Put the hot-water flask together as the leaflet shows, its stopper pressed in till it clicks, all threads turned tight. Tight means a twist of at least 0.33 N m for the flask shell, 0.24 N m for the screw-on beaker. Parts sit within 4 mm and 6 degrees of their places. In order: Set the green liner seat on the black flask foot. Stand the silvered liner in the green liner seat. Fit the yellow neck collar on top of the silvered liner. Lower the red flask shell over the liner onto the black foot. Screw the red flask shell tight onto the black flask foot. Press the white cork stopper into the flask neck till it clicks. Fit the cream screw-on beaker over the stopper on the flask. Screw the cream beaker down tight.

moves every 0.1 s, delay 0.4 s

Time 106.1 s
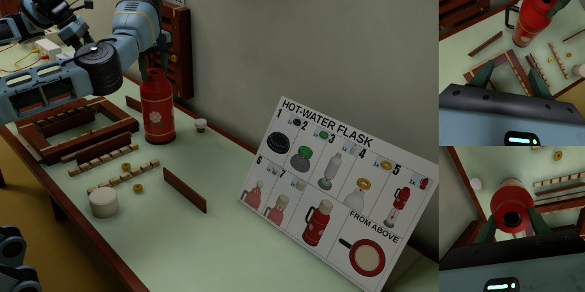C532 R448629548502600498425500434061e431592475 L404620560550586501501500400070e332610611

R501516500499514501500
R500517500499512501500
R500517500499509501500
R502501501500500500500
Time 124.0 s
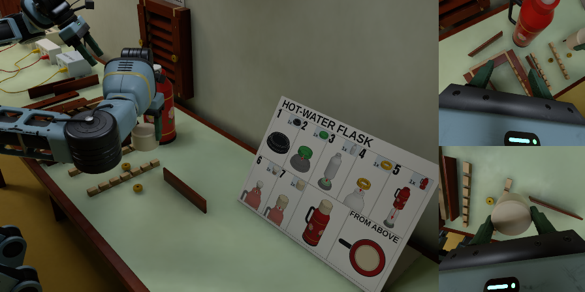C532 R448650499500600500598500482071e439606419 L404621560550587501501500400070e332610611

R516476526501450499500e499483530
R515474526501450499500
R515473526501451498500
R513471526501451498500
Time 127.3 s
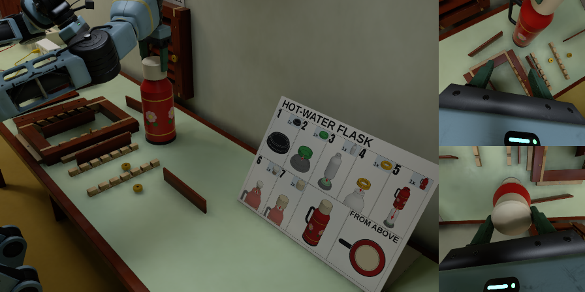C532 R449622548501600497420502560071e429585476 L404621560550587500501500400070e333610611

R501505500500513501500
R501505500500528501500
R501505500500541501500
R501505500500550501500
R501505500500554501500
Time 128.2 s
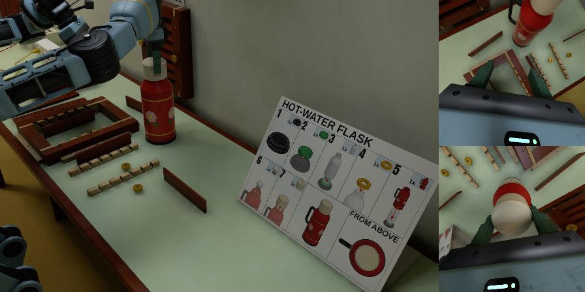C532 R448622548501600497474503596071e429585476 L404621560550586500501500400070e333610611

R501505500500554501500
R501505500500554501500
R501505500500554501500
R501505500500555501500
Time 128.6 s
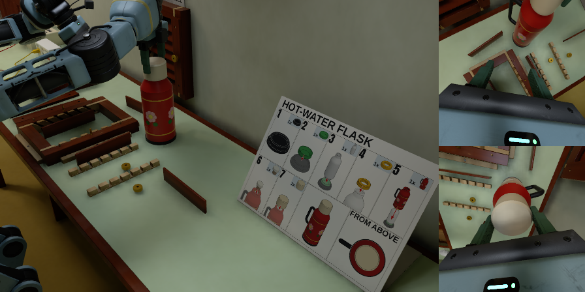C532 R448622548501600497551502586071e429585476 L404621560550586500501500400070e333610611

R501505500500555501500
R501505500500555501500
R501505500500554501500
R501505500500554501500
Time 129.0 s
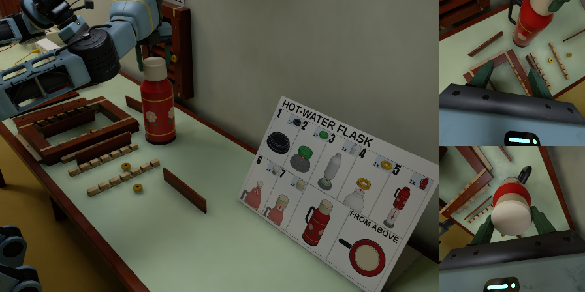C532 R448622548501600498597499525071e429585476 L404620560550586500501500400070e333610611

R501505500500555501500
R501505500500555501500
R501505500500554501500
R501505500500555501500
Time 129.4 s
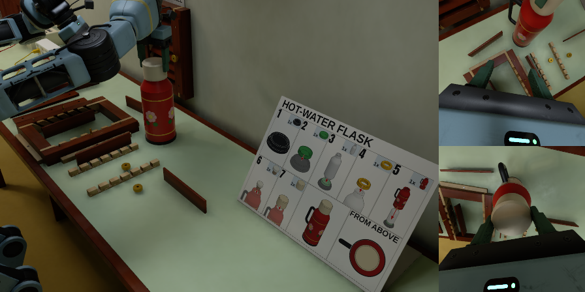C532 R448622548502600498585497448071e429584475 L404620560550586500501500400070e333610611

R501505500500555501500
R501505500500554501500
R501505500500554501500
R501505500500555501500
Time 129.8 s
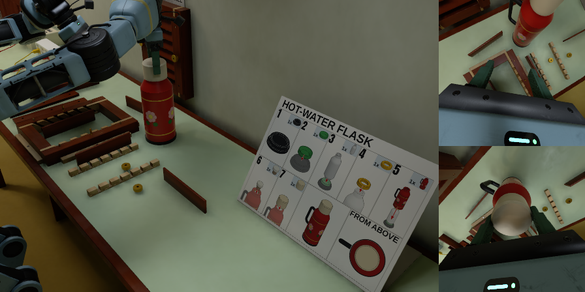C532 R448623548502600497522497402071e429584475 L404620560550586500501500400070e333610611

R501505500500553501500
R501505500500545501500
R501505500500536501500
R501505500500521501500
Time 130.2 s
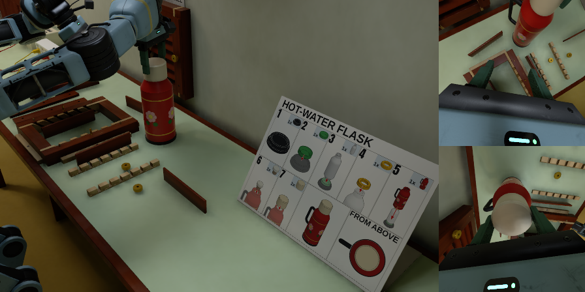C532 R448623548502600497445499416071e429583475 L404620560550586500501500400070e333610611

hold
hold
R500502500
R500500500500501501515
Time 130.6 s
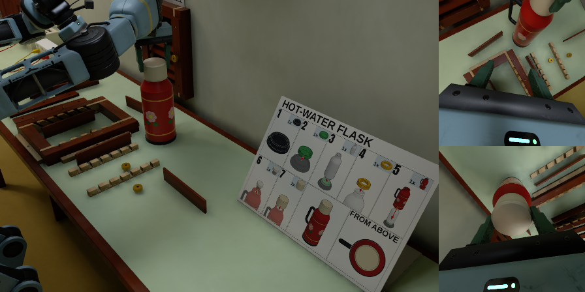C532 R448623548502600497408500462071e429583475 L404620560550586500501500400070e333610611

hold
hold
hold
R500499500500498500500
R501500500500488500500
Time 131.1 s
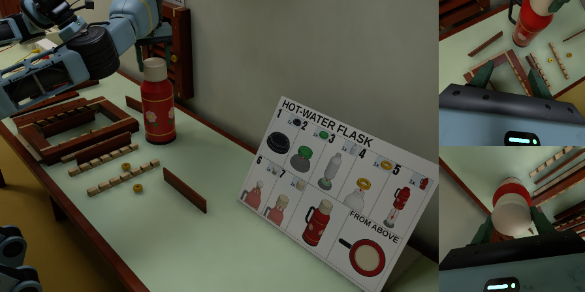C532 R448623548502600497406500465071e429583475 L404621560550587500501500400070e333610611

R500500500501477500500
R500500500501466500500
R500500500500458500500
R500500500500455500500
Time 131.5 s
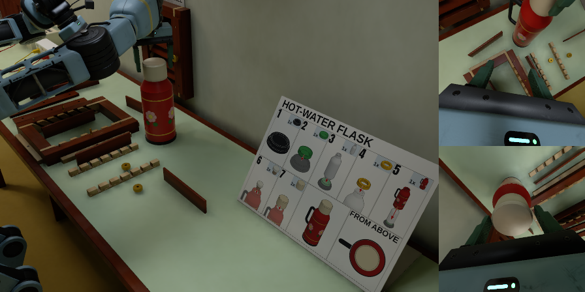C532 R448623548501600497407500464086e429583475 L404620560550586500501500400070e333610611

R500500500500454500500
R500500500501454500500
R500501500501455500500
R500500500500462499500
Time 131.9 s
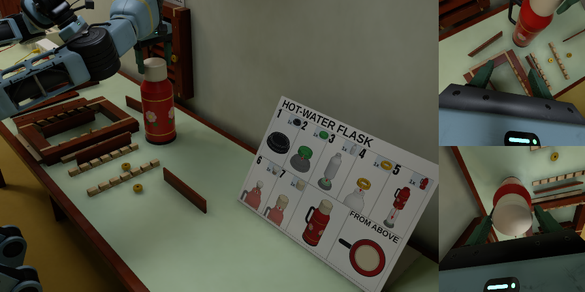C532 R449623548501600497433499426086e429583475 L404620560550586500501500400070e333610611

R500500500500470499500
R500500500500483500500
hold
R500500500
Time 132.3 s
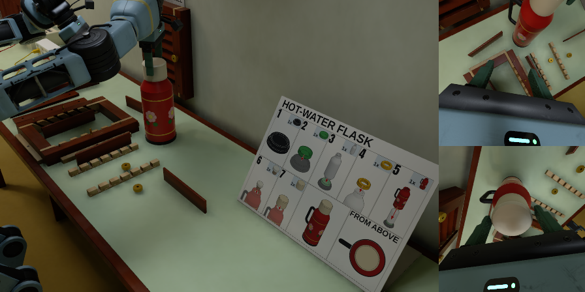C532 R448623548500600498494498400086e429584475 L404621560550586500501500400070e333610611

R500500500500501500470
hold
R500500500
hold
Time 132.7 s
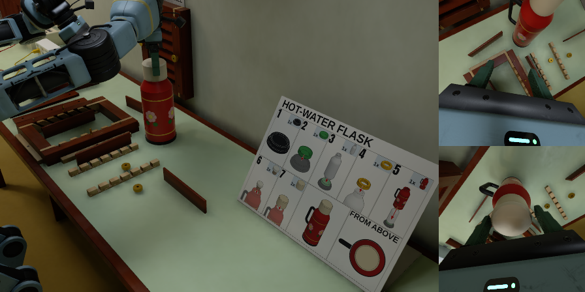C532 R449623548501600497523497403086e429584476 L404621560550587500501500400070e333610611

hold
hold
R500502500
R500504500
